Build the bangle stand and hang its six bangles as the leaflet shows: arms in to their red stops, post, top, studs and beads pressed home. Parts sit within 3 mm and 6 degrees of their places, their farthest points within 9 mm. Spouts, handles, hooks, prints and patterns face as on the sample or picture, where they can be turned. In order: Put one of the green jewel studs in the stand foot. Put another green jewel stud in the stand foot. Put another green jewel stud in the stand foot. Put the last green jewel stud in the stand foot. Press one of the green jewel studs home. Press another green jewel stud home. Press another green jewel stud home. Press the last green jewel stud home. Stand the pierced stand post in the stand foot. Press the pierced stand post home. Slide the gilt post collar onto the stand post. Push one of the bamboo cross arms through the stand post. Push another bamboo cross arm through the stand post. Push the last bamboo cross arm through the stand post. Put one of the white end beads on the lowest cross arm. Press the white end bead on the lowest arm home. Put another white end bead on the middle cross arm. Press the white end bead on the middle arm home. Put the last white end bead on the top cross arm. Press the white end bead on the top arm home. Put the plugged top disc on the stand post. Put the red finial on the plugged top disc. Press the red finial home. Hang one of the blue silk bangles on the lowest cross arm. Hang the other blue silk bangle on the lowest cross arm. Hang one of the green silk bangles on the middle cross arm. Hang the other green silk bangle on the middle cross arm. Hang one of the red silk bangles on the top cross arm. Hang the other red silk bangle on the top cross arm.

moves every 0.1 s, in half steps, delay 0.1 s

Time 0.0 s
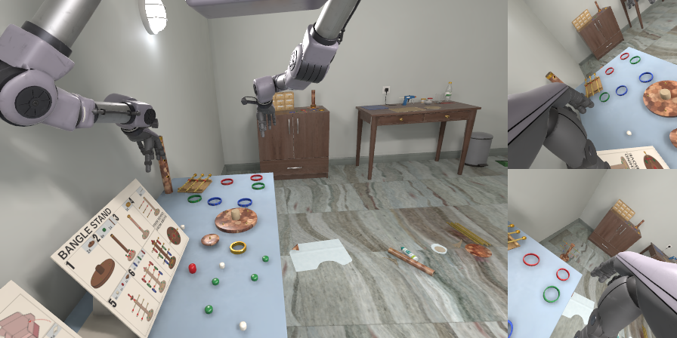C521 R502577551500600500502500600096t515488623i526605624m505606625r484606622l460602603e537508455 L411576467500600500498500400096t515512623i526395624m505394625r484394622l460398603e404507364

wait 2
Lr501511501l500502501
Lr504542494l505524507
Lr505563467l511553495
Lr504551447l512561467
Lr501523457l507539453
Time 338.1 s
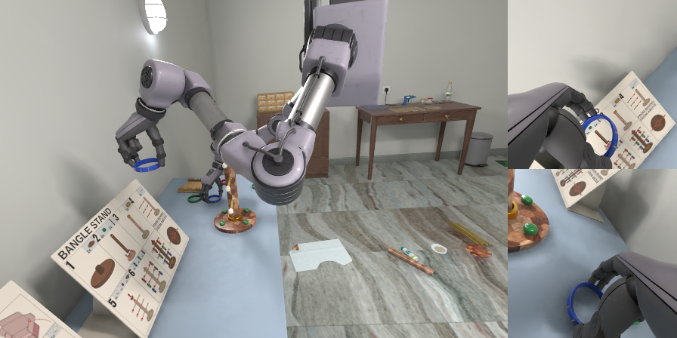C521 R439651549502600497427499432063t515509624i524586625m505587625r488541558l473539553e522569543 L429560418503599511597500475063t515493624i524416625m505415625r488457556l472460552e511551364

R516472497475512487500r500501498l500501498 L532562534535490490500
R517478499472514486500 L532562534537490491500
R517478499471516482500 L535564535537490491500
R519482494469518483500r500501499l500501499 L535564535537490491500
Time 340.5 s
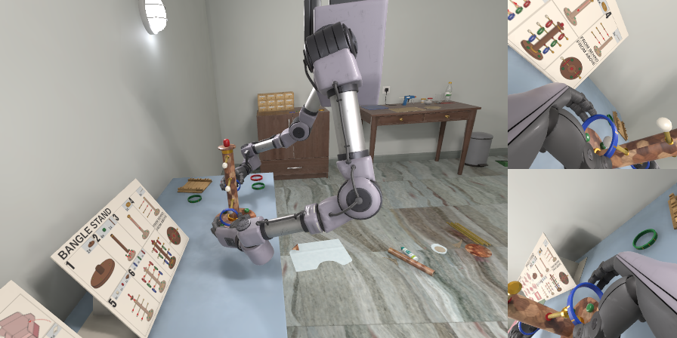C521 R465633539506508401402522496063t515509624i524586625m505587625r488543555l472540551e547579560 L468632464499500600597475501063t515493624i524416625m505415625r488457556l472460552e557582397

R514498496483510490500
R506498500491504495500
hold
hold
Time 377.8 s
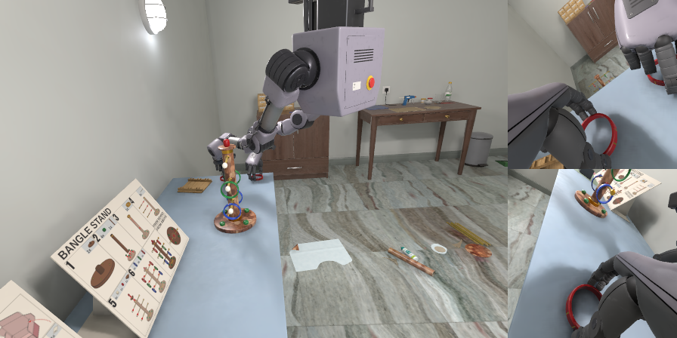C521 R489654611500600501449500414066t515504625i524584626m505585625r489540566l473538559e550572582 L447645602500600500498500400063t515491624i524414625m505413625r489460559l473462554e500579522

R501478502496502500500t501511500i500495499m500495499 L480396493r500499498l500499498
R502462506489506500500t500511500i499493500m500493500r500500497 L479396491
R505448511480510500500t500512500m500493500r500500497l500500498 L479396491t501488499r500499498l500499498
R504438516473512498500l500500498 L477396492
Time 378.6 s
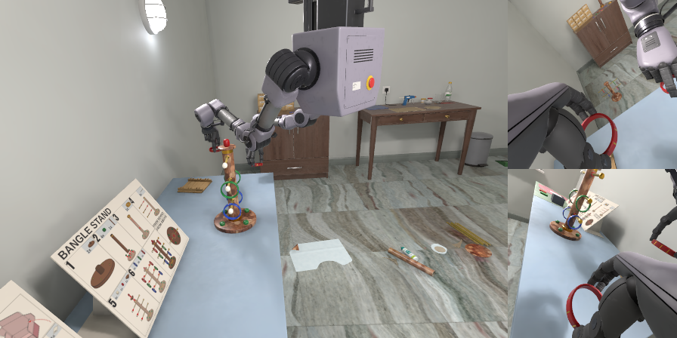C521 R491633614498595469436475427063t515505625i524582626m505583625r488541558l473539553e555571591 L438599598499600500499500400062t515491624i524414625m505413625r488458556l472460551e494575525

R506444519465518500500 L474396489
R508450518465516500500 L473398488
R508454518466516501500r500501499l500501498 L470398486499500498500
R508454518466518501500 L469396487501498497500
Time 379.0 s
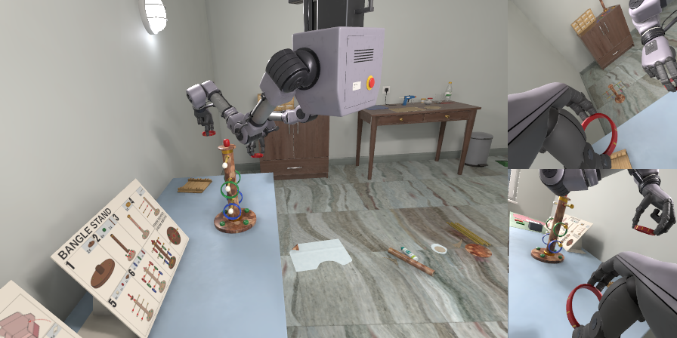C521 R492621618492584447428458445063t515505625i524582626m505583625r488542556l472539552e558567600 L432577595500600500498500400062t515491624i524414625m505413625r488458556l472460551e485566528

R507456517465516500500 L468404485503496492500
R509460516465516500500 L468412481505492485500
R505462517466516501500 L466420482508486477500
R507464517466518501500 L465428480510484472500
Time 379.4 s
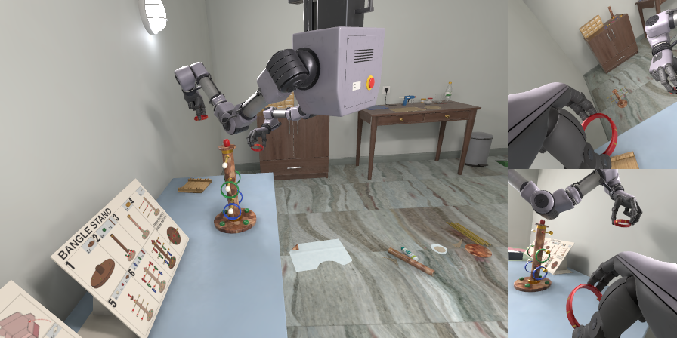C521 R493611621485568429422447466063t515505625i524582626m505583625r488542556l472540550e562564606 L426558592510599504505504400062t515491624i524414625m505413625r488458556l472460551e473557527

R509464516465518500500 L467440479513482469500
R511468515465516500500 L467448479513482469500
R509468516466516501500 L469460478513482469500
R507468517466518501500 L469466478513482469500
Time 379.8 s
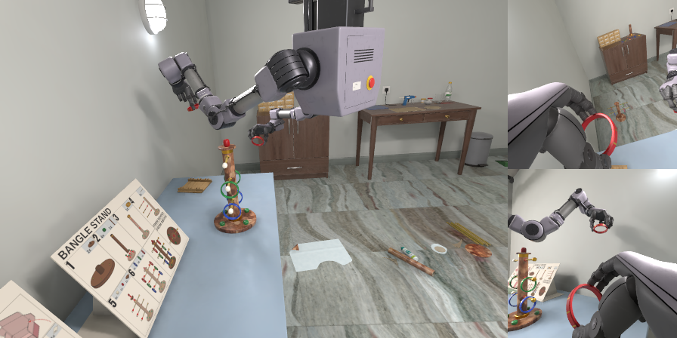C521 R494603624475548416420441490063t515505625i524582626m505583625r488542556l472540550e567565608 L420546588531594516519510402062t515491624i524414625m505413625r488458556l472460551e461551519

R508470514465518500500 L473476477513482469500
R509470511463518500500 L474484474513480469500
R508470514463516500500 L474492474513480469500
R507470512466516501500 L474498474513482469500
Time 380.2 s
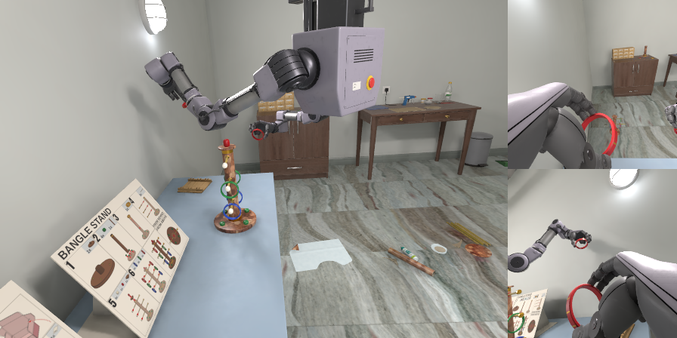C521 R496595627464526410420442516063t515505625i524582626m505583625r488542556l472540550e576572606 L415541583548582530536512407062t515491624i524414625m505413625r488458556l472460551e455551509

R507470512468518501500 L475506472513482469500
R509472511468516501500 L476512469513482469500
R508476508470514502500 L478520468513482469500
R503484507480510500500 L479524470512482471500
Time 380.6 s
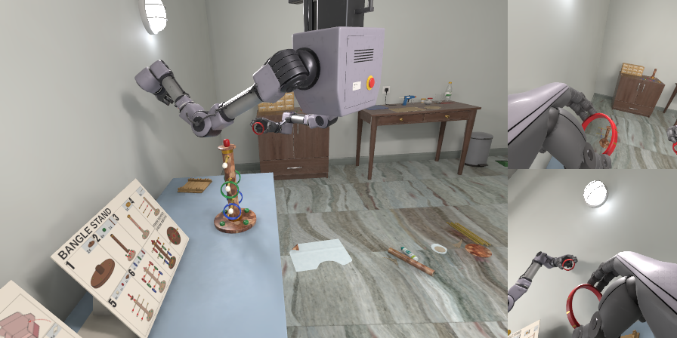C521 R497588629454505412423448537063t515505625i524582626m505583625r488542556l472540550e584578602 L410543577561566544550511414062t515491624i524414625m505413625r488458556l472460551e452555497

R502490504489506500500 L480530467511482469500
L483534466513482469500
R500500500498500501500 L483540464513482469500
L484542463512482471500
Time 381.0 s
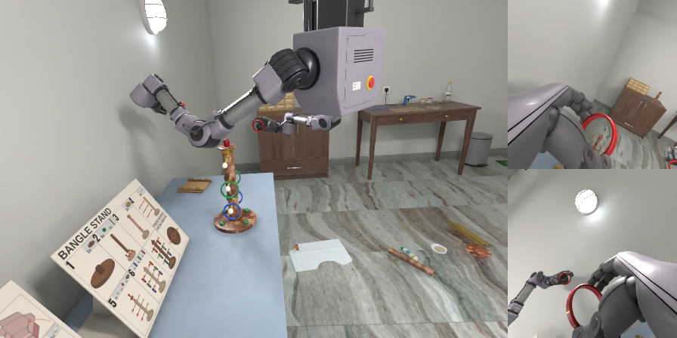C521 R497587630451501413424450542063t515505625i524582626m505583625r488542556l472540550e586580601 L406550570567547557563505422062t515491624i524414625m505413625r488458556l472460551e452562482

L489536468510486476500
L492528477506490484500
L495514489504494490500
hold
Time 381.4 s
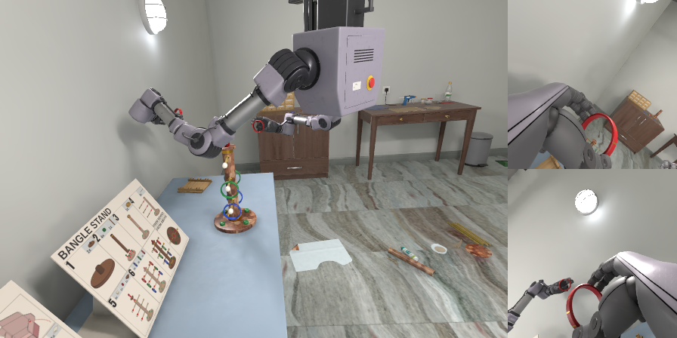C521 R497587630452501413424450542063t515505625i524582626m505583625r488542556l472540550e586580601 L404555566568534565569500428062t515491624i524414625m505413625r488458556l472460551e454565473

L500502500
hold
hold
hold
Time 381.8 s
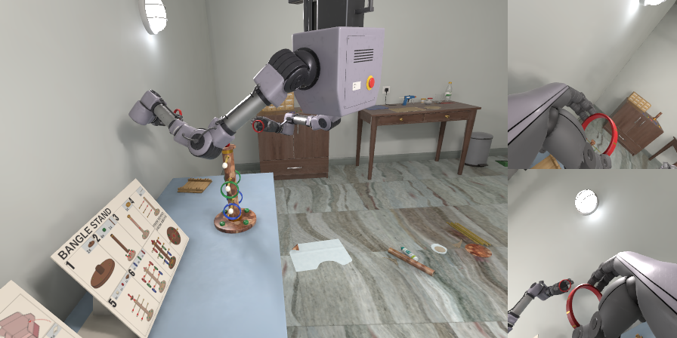C521 R497587630452501413424450542063t515505625i524582626m505583625r488542556l472540550e586580601 L404555566568534565570500428062t515491624i524414625m505413625r488458556l472460551e454565473

hold
R498500501
hold
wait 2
Rt502512500m500494499r500501500 B498501503
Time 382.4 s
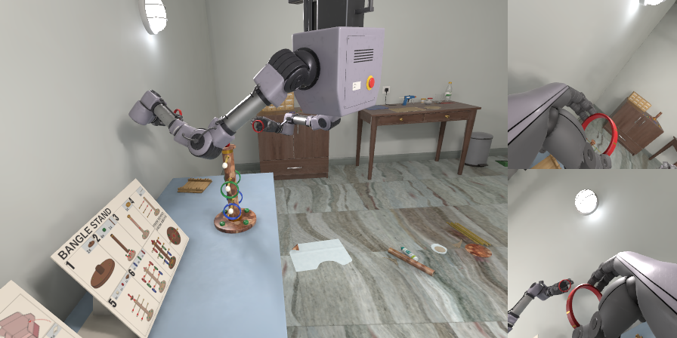C521 R497587630452501413424450542063t515505625i524582626m505583625r488542556l472540550e585579601 L404555566568534565569500428062t515491624i524414625m505413625r488458556l472460551e454565473

B492504514
B484507528
L500500494 B476510543
B470513554
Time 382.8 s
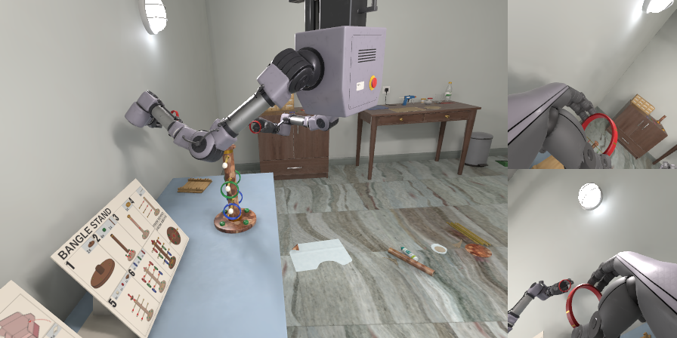C521 R490587618458501409421450536063t516505625i524582626m505583625r488543556l472540550e580579596 L402555547563534570575500433062t515491624i524414625m505413625r488458556l472460551e459565458

B464516564
B461517569
B458517575
B458516574
